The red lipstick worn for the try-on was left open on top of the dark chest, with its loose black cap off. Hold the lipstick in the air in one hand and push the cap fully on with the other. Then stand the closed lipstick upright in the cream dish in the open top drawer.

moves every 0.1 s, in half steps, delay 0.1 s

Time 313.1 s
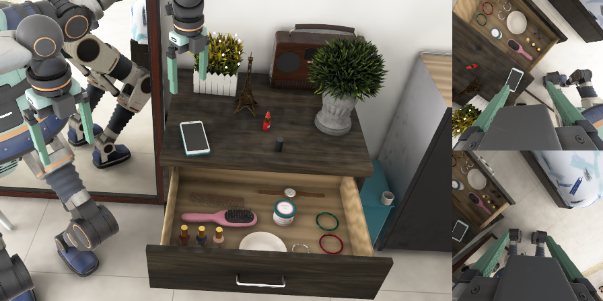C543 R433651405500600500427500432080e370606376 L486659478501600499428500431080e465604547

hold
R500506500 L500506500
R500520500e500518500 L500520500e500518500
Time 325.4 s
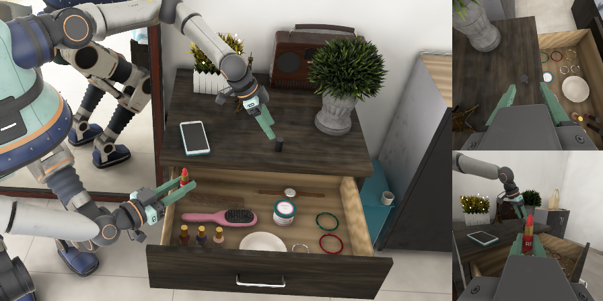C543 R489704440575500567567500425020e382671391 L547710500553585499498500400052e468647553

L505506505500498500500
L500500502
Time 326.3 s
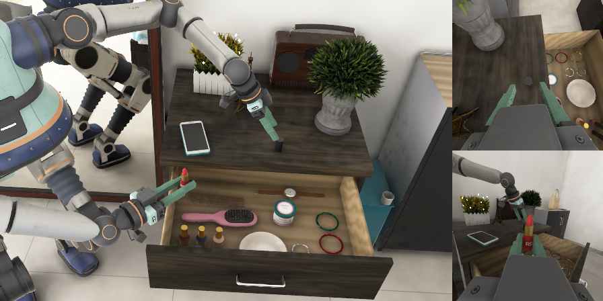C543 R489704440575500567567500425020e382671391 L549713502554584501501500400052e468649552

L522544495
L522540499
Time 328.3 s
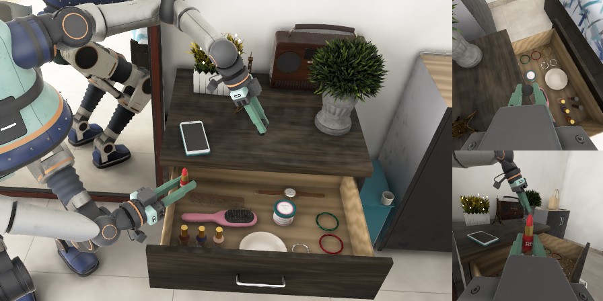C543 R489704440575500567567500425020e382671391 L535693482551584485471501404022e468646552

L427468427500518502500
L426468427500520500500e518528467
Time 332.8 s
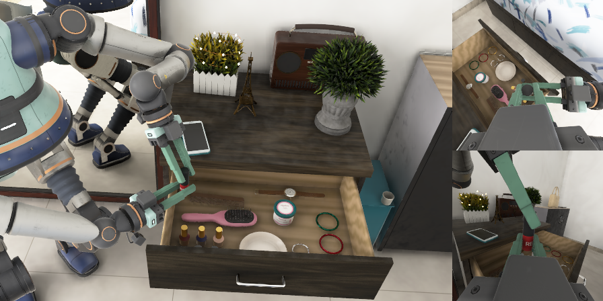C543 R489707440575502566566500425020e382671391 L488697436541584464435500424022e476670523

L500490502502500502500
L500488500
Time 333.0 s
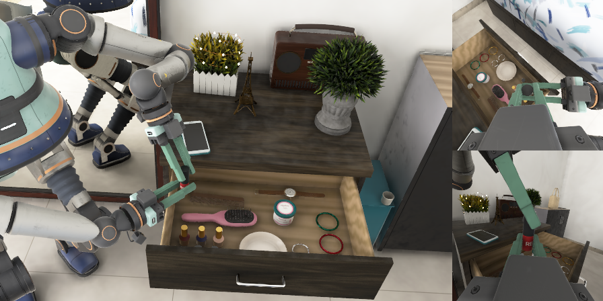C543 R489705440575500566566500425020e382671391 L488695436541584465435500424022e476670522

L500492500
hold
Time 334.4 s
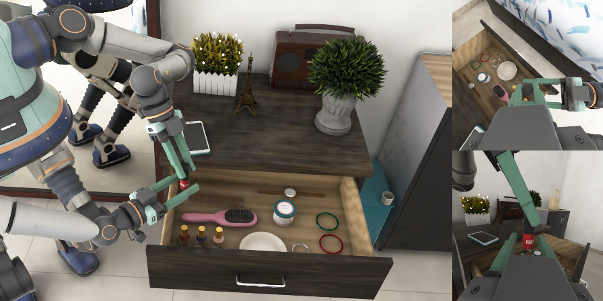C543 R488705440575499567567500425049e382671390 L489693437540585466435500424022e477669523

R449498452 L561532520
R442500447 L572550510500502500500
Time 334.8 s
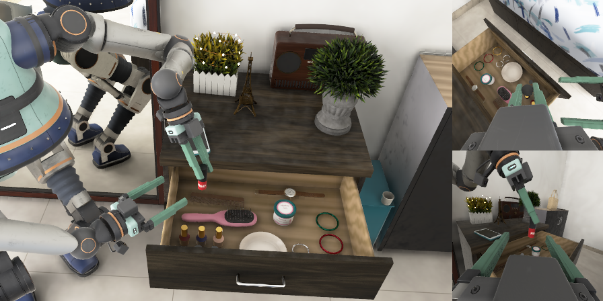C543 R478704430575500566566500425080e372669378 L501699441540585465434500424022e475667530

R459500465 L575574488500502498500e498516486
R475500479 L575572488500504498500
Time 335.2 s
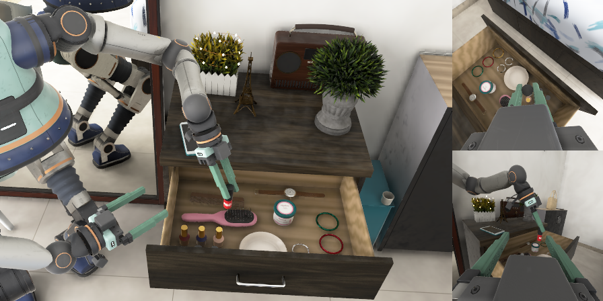C543 R469704422575500566566500425080e364668371 L518715439539585465433500426022e474671528

L569578489500504500500
L565580489
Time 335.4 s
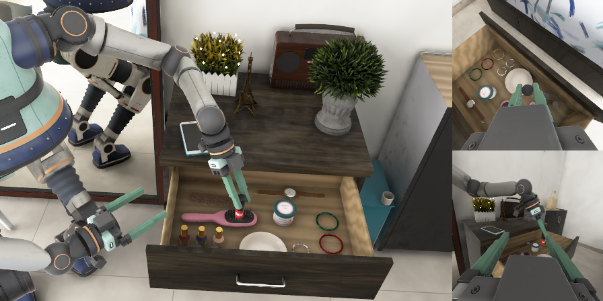C543 R469704422575500567567500425080e364668371 L526723438539585464432500427022e474674524

L559586490
L547588492500502498500
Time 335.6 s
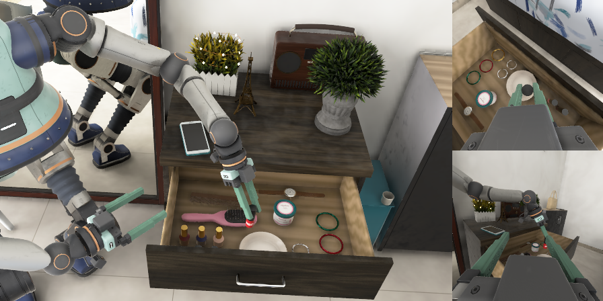C543 R469704422575500567567500425080e364668370 L534732437538585464431500427022e474677519

L531588494
L518576496
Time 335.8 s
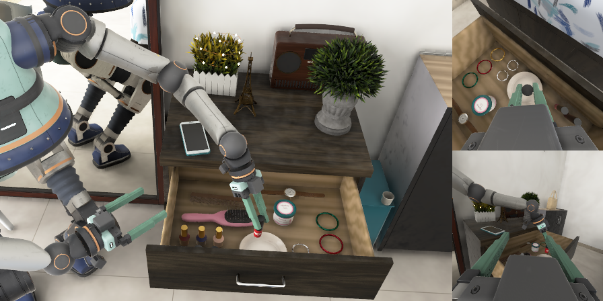C543 R469704422575500567567500425080e364668371 L540741437538585463431500428022e473680514

L508556497
L504532497
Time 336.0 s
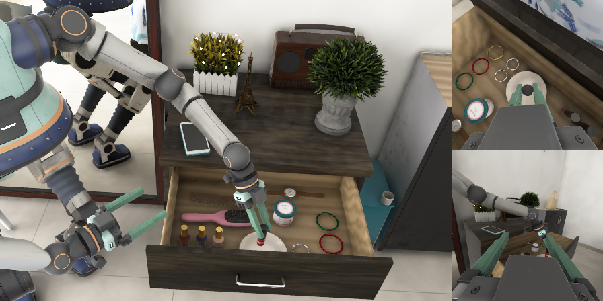C543 R469704422575500567567500425080e364668371 L542750437538585463431500428022e471682509

L502514498
hold
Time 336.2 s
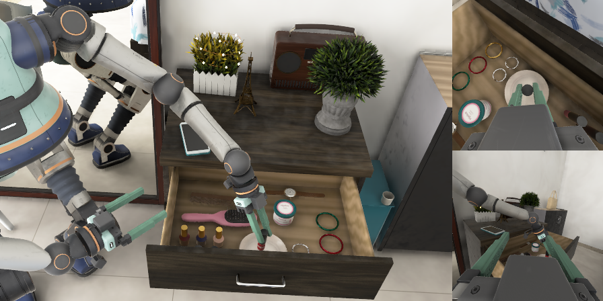C543 R469704422575500567567500425080e364668371 L543754436539585463431500428022e471684506

hold
hold
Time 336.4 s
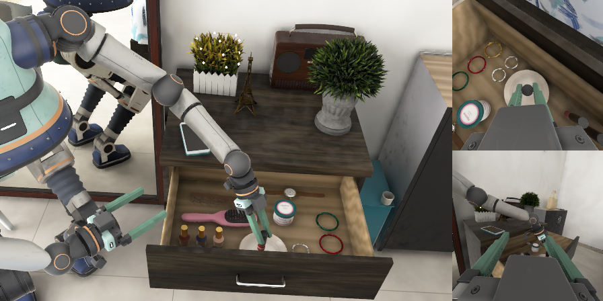C543 R469704422575499567567500425080e364668371 L543755436539585463431500428022e470684506

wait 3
L507512505
L512526511
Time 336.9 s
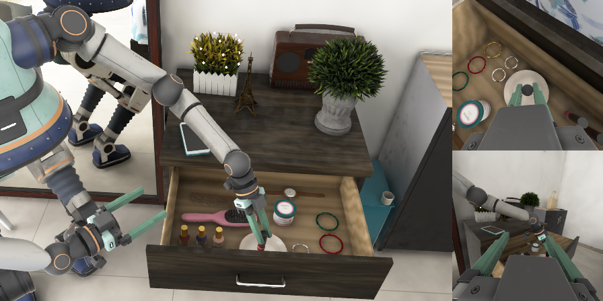C543 R469704422575499567567500425080e364668371 L543755436539585463431500428022e470684506

L509536507
L502536502
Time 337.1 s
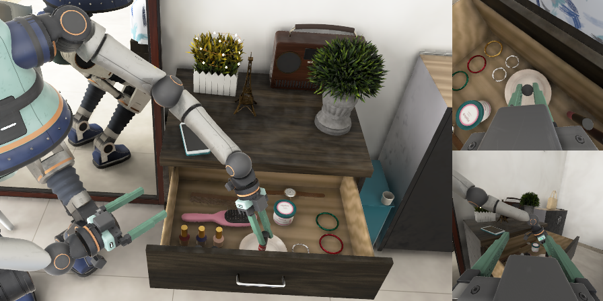C543 R469704422575499567567500425080e364668371 L544757437539585463431500428022e470684504

L500528500
L500520500
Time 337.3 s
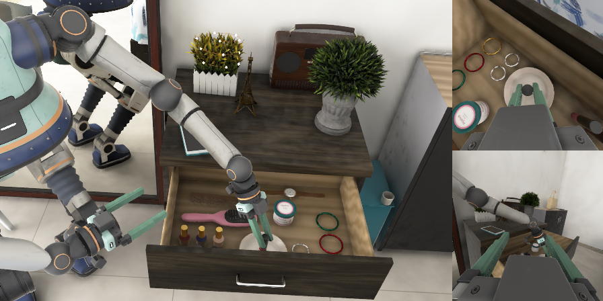C543 R469704422575499567567500425080e364668371 L544760438539585463431500428022e469685501

L500510498
hold
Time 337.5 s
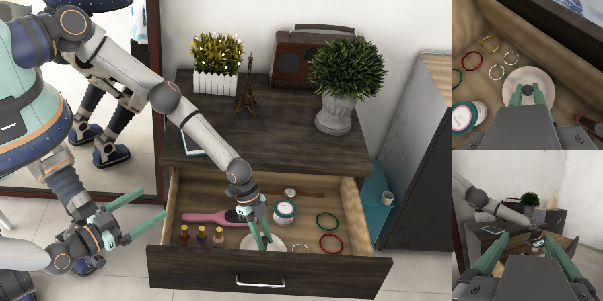C543 R469704422575499567567500425080e364668371 L544764438539585463431500428022e469686499

hold
L498504502500500502525
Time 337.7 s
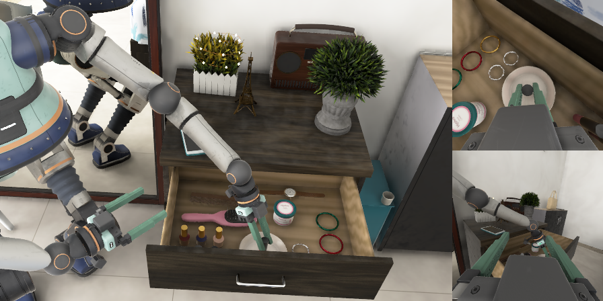C543 R469704422575499567567500425080e364668371 L544764437539584463431500428022e468686499

hold
hold
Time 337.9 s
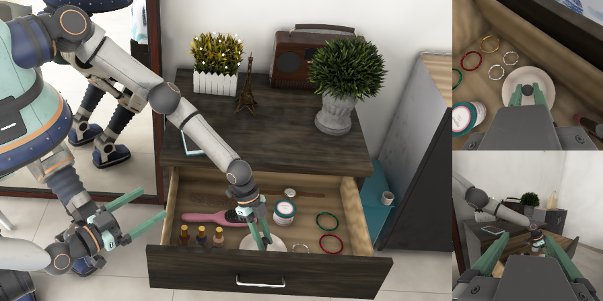C543 R469704422575499567567500425080e364668371 L544764438538585463431500428026e468686499

hold
hold
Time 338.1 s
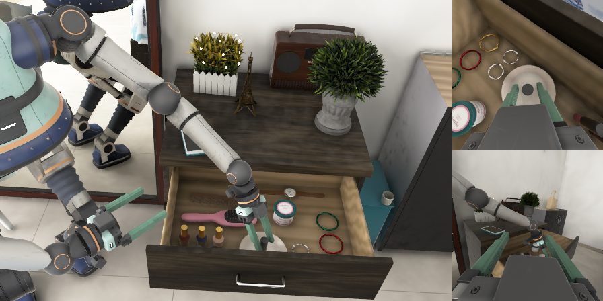C543 R469704422575499567567500425080e364668371 L544764438538585463431500428044e468686499

hold
L498490502
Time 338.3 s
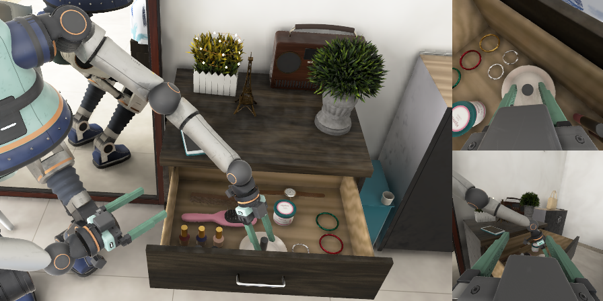C543 R469704422575499567567500425080e364668371 L544764438538585463431500428047e468686499

L491478509
L486462518
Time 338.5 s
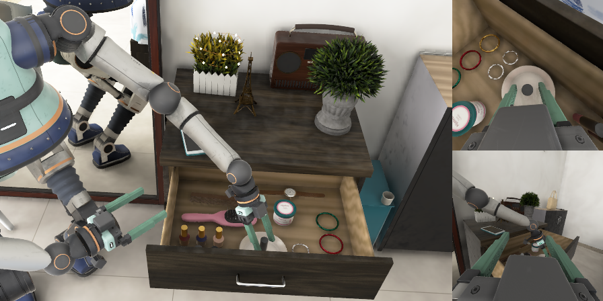C543 R469704422575499567567500425080e364668371 L544763438538585463431500428047e469686500

L481448521
L480432519500500500518e514474571
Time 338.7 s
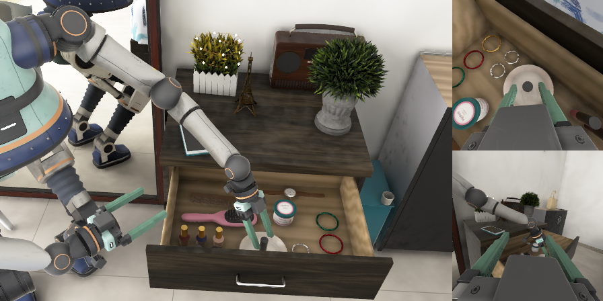C543 R469704422575499567567500425080e364668371 L542760440538585463431500428047e469685506

L484420516
L487414512
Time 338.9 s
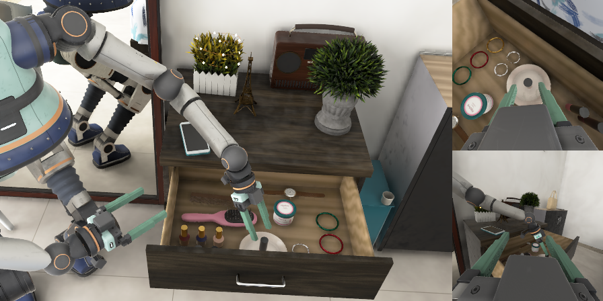C543 R469704422575499567567500425080e364668371 L540752442539585463431500428051e471683514

L491408509
L491402509
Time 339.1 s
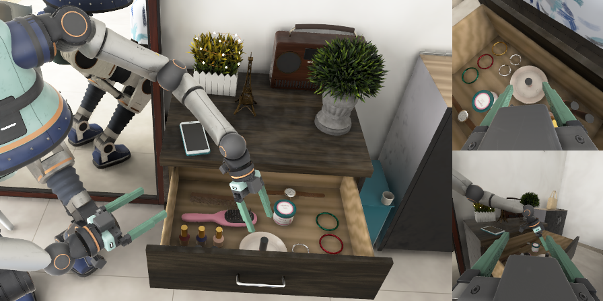C543 R469704422575499567567500425080e364668371 L539743443538585464431500428065e472679520

L493400509500500500500
L493408507
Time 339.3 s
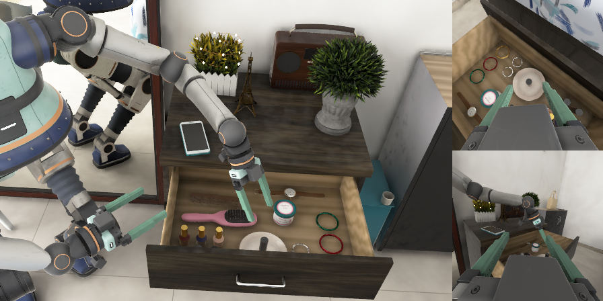C543 R469704422575499567567500425080e364668371 L538732444538585463431500428065e473675524

L495414505
L497432505
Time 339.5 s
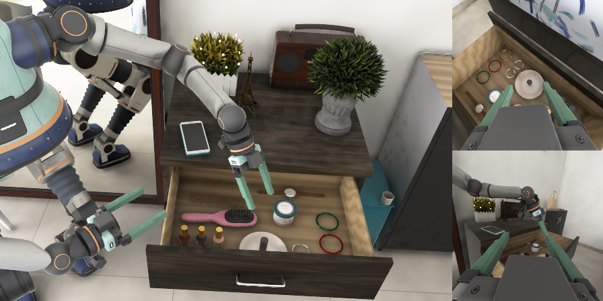C543 R469704422575499567567500425080e364668371 L537722445538585463431500428065e475671526

L497452505
L498472502
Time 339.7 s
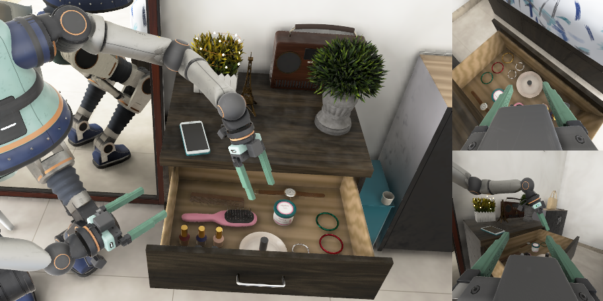C543 R469704422575499567567500425080e364668371 L536714446538585463431500428065e475669528

hold
hold
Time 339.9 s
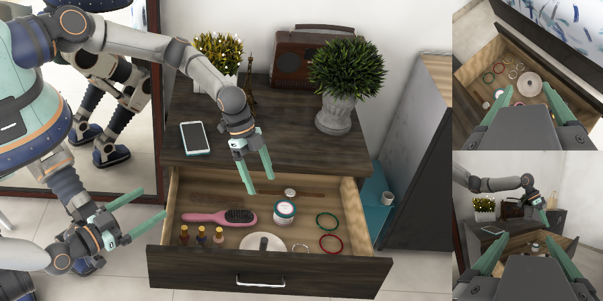C543 R469704422575499567567500425080e364668371 L536710446538585463431500428065e476667528

hold
hold
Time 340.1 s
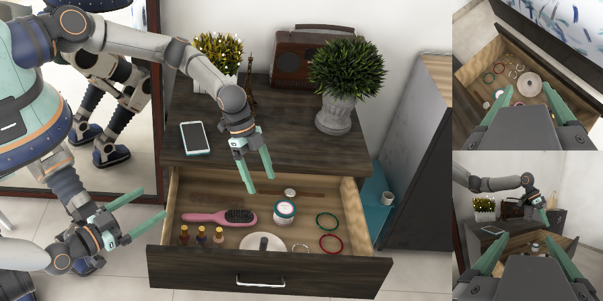C543 R469704422575499567567500425080e364668371 L536710446538585463431500428065e476667528

hold
hold
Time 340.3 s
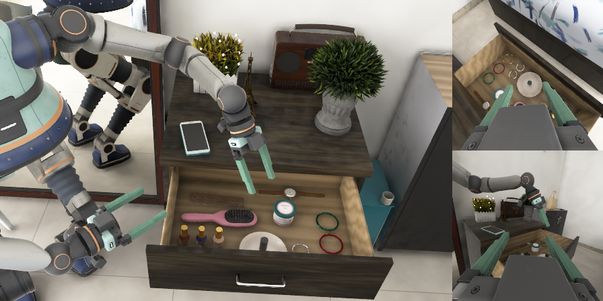C543 R469704422575499567567500425080e364668371 L536710446538585463431500428065e476667528

hold
hold
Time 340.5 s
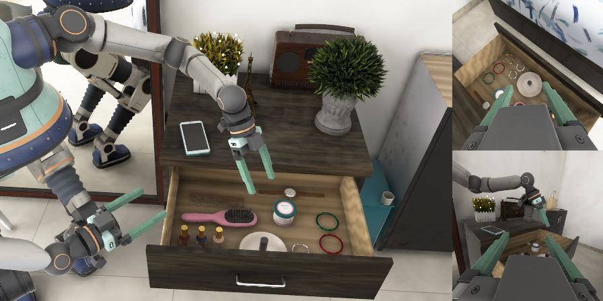C543 R469704422575499567567500425080e364668371 L536710446538585463431500428065e476667528

hold
hold
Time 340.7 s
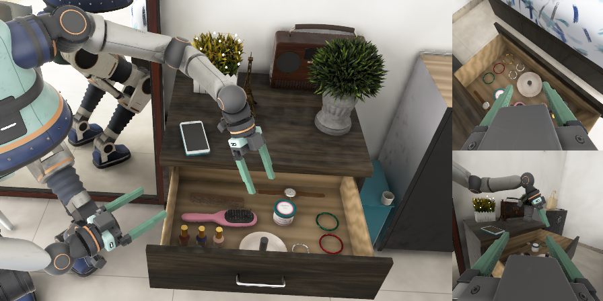C543 R469704422575499567567500425080e364668371 L536710446538585463431500428065e476667528

done
